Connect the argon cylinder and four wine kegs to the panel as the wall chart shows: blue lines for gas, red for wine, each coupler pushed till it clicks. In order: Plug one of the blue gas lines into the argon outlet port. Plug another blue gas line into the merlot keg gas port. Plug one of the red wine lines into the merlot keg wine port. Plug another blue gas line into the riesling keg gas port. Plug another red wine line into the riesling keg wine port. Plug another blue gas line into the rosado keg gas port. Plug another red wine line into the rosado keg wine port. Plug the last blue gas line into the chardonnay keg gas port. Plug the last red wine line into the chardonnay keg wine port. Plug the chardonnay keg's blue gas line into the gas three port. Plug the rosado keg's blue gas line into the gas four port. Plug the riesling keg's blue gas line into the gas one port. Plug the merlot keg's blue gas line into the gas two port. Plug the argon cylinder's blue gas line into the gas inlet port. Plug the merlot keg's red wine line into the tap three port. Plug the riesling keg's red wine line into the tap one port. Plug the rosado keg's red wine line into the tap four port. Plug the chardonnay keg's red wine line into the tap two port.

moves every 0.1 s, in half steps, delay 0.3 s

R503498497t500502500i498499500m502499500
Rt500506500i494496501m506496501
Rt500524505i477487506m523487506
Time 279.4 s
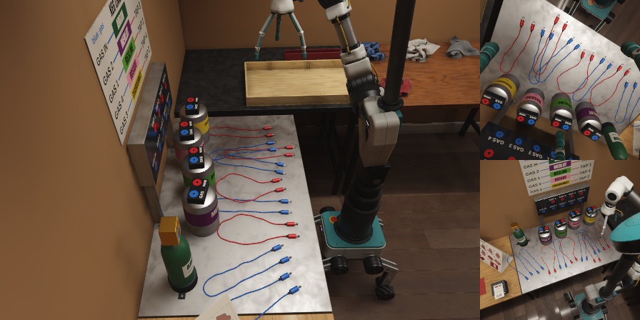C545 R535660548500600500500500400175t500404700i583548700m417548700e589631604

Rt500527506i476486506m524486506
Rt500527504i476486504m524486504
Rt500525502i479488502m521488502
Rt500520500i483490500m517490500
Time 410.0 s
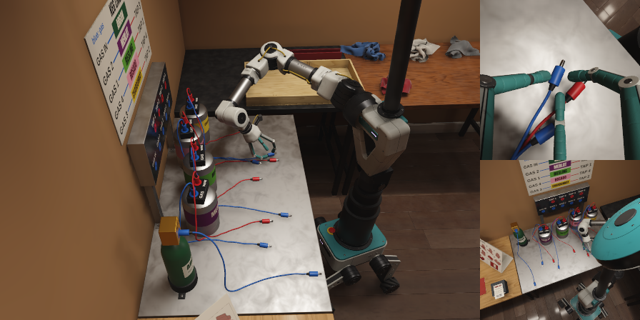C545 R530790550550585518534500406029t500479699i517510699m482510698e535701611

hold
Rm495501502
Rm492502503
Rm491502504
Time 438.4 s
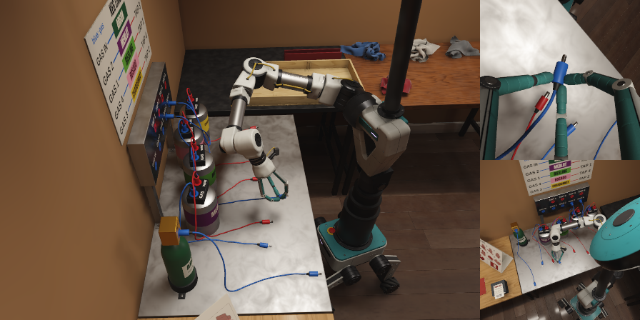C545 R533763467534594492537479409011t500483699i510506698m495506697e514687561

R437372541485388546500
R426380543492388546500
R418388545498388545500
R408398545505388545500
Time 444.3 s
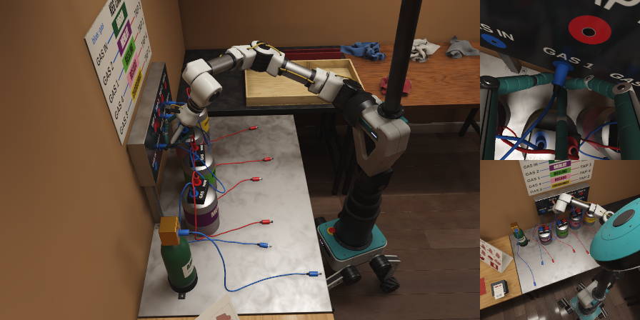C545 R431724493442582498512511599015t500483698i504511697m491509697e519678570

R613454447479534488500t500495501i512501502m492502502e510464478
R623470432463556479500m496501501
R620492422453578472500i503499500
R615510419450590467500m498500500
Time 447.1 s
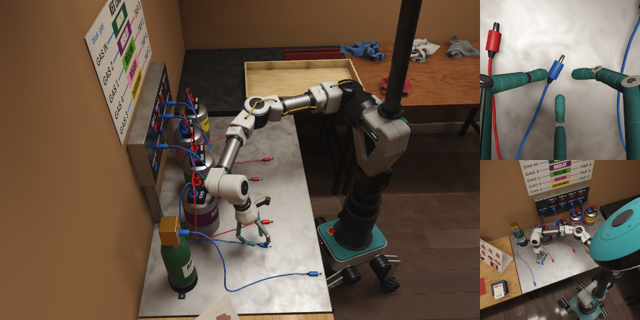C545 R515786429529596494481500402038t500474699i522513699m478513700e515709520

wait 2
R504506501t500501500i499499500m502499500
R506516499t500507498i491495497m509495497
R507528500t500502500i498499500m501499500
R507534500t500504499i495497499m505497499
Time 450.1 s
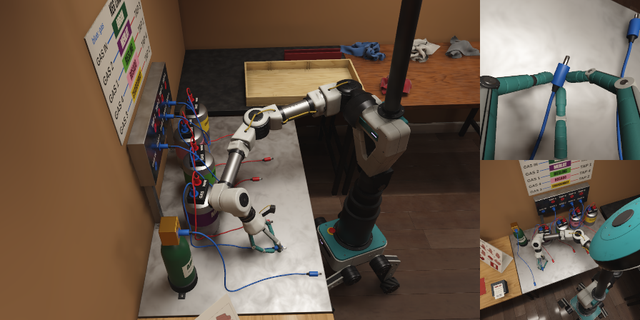C545 R530794426550586490481500402017t500483699i514507699m490507697e516722520

hold
hold
Rt500505499
Rt500495501i503501500m497499501
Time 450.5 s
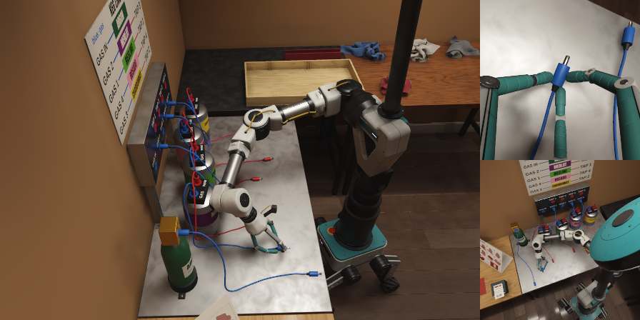C545 R533794426552585490481500402017t500483699i514508699m490507698e516723520

Ri502501500
Rt500495501i502501500
Rt500499500
Rt500502500
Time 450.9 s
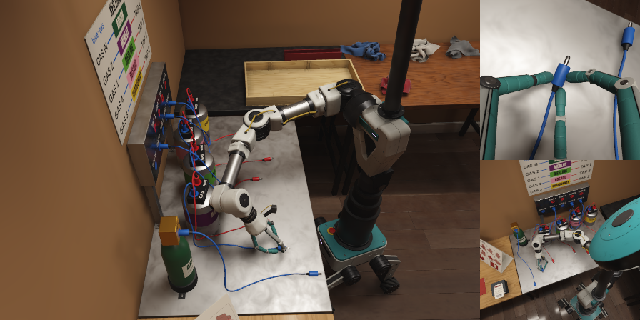C545 R533794426552585490481500402020t500480699i515508699m489507698e516723520

hold
hold
Rt500502500
Rt500502499i499500500
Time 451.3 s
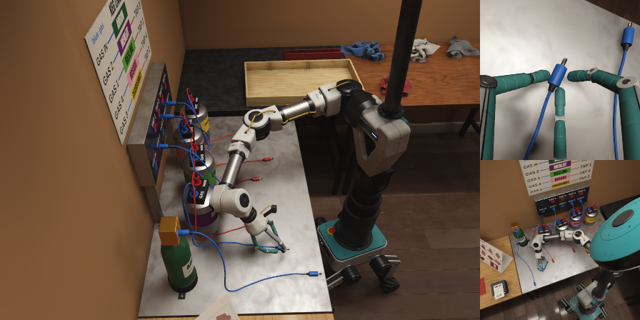C545 R533794426552585490481500402022t500478700i516509699m489506698e516723520

Rt500502499
hold
hold
R501502498t500499500m497501501
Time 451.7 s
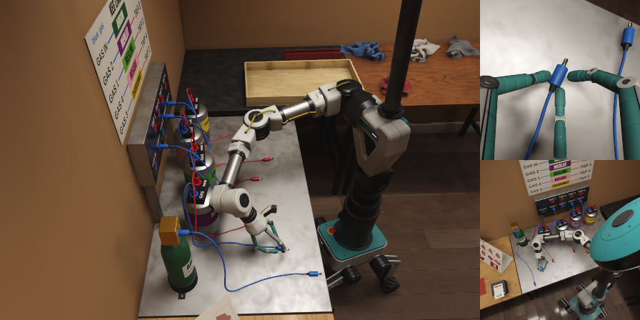C545 R533794426552585490481500402021t500480700i516509699m489506698e516723520

R500504497i497498500
R500506497
R500508497i497498501
R500508497i497498501
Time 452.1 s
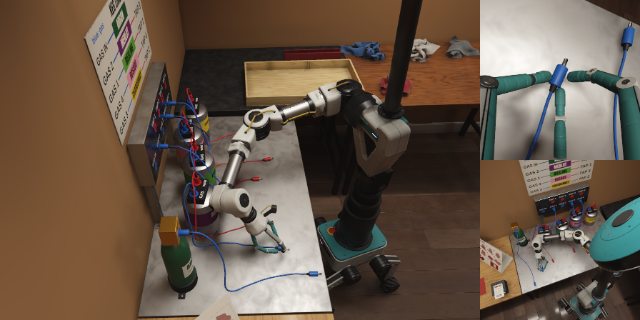C545 R533794426552585490481500402021t500480699i515509699m489507698e516723520

Rt500507498i493496497m504497499
Rt500515495i485491493m511493496
Rt500520493i480488490m517489493
Ri484489492
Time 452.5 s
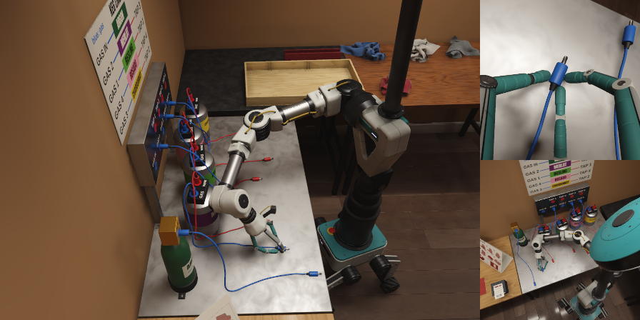C545 R532795426552585490481500402017t500479699i512507700m492505697e516723519

Ri485488493m515488493
Rt500517495m514487493
hold
hold
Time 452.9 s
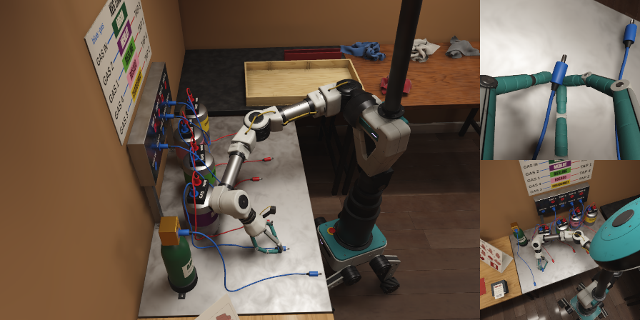C545 R532795426552585490481500402010t500482698i507506697m496505696e516724519

R503486500
R502466501499498502500i486487493m513486493
R500426507495492504500t500515496i490489495m510488495
R497390518489482509500t500512496i493491496m506490496
R494366533479462520500t500513496
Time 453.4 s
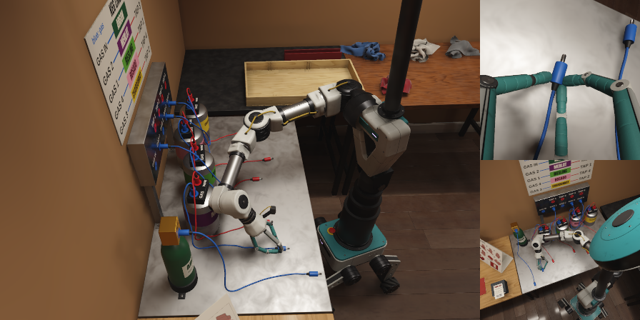C545 R532795426552585490481500402010t500481698i507506697m496505696e516724519

R490356546472442529500i493492496
R483356559468426536500
R479362568467416540500
R474370579469412542500
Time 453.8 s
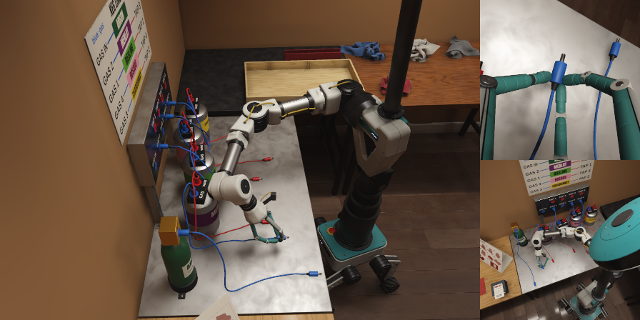C545 R531778429548587490494492401010t500481698i508505698m496504696e514715523

R469376586471408541500
R465384593477406540500
R461390597481404541500
R456396601486404541500i494492497m506490496
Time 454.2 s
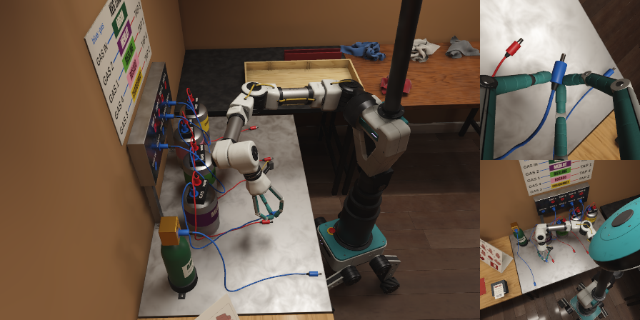C545 R526757440531595491541478411010t500481698i508505698m496504696e512700533

R451402605490404542500
R447410607496402541500
R442416608501402540500e519458589
R436422609506402541500e529444591
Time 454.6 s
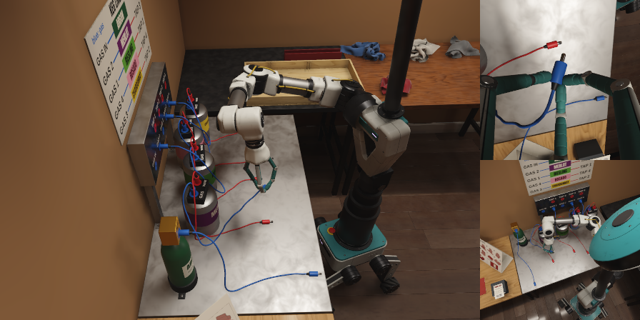C545 R518740456513599492584484448010t500481698i508505698m496504696e513689547

R431428610511402540500e535444597
R426436609516402540500
R422446609520402538500t500515495i495492497m505489495
R413454608524404539500
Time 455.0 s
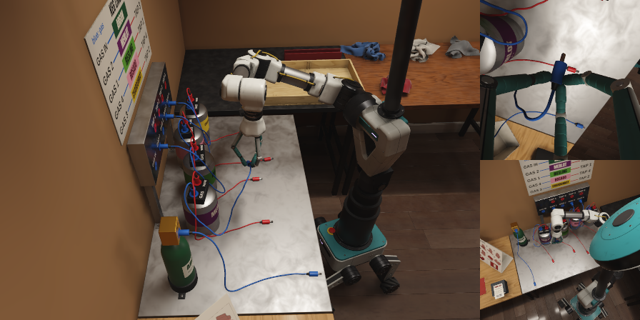C545 R505725476492599494600508505010t500481698i508505698m496504696e518679565

R407462606529406539500
R401472600534406538500
R393482594537408538500
R383494584543410537500
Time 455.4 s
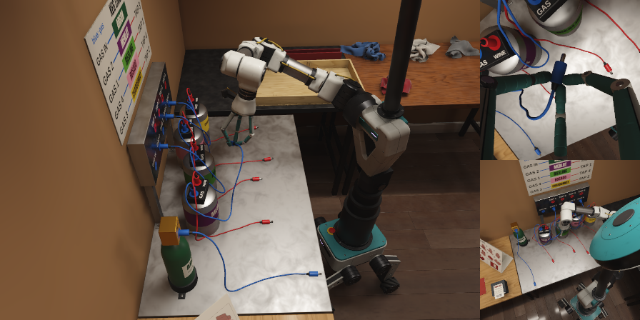C545 R490718494473596496579524556010t500481698i508505698m495504696e522677580

R376504577544416535500e521524561
R367518566538432529500e514524544
R360530554530448523500t500517495i493490497m508487495
R366538538520468514500t500516495i495490497m507488496
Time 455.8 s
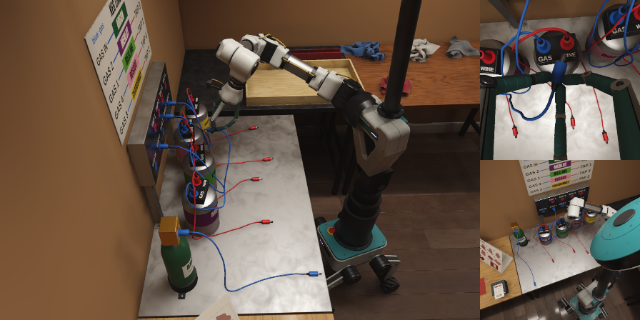C545 R470716509456590498537520591010t500481698i508505698m495504696e526680590

R382540525t500518494i492489496m509487494
R413534513t500519494i490487495m511485493
R441524505t500517494i492489495m508487494
R468512500t500514496i495491497m506488496
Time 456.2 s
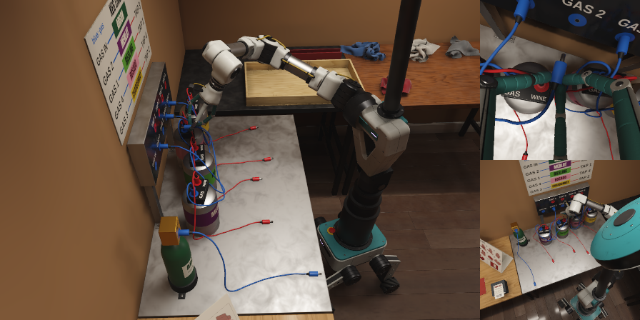C545 R448721516449586499514510599010t500481698i508505698m496504696e526684592

Rt500513496i496492497m504489496
Rt500515495
Rt500516495
R503498500
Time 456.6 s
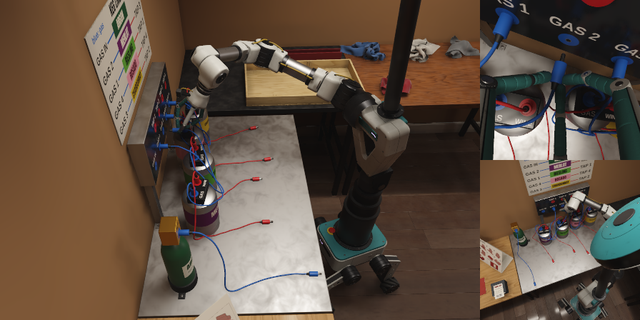C545 R440725517448586499513509599010t500480698i508504698m495503696e524685590

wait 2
R496496499500500503500
R487496498
R482496497
R480498498500498503500
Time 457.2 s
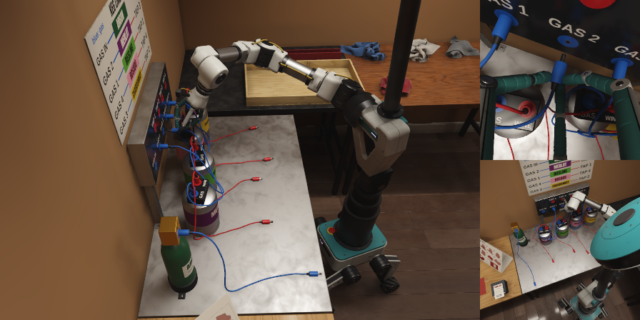C545 R440725517448585499513509599010t500481698i508505698m495503696e524685590

R481498499
R484498499
R484498499
R484498499
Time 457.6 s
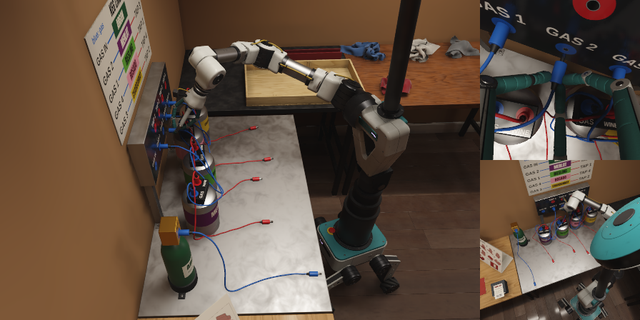C545 R436725517447585499512509599010t500481698i508505698m495503696e523686589

hold
Rt500517495i496491498m507488496
Rt500518494i494489496m510487494
Rt500520493i492487495m513485492
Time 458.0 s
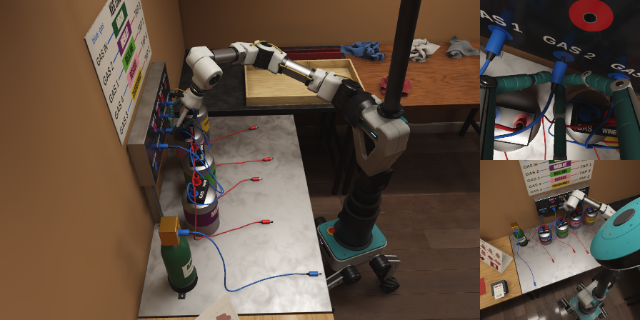C545 R434725517447584499512509599010t500481698i508505698m494503696e523686588

Ri491486495m514485492
Rt500519494
Rt500524491i487484492m517482489
R493498500499502504500t500529489i481481489m523480486
R488498499500502507500t500530488i481480488m524479485
R483500500499502512500t500528489
R483500500499502512500
R477500501498502510500
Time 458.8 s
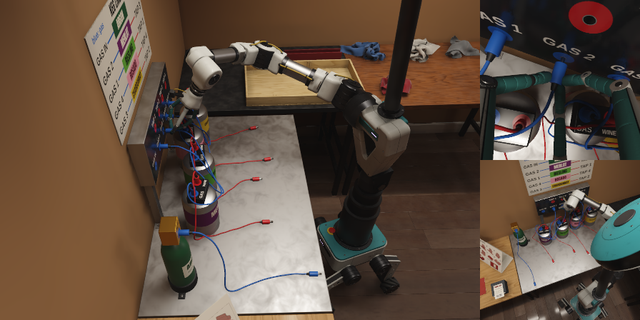C545 R433725517446584499512509599009t500481698i507505697m495503695e523686588

R473502503
R473502503t500527490i474483484m527485486
R479500502
hold
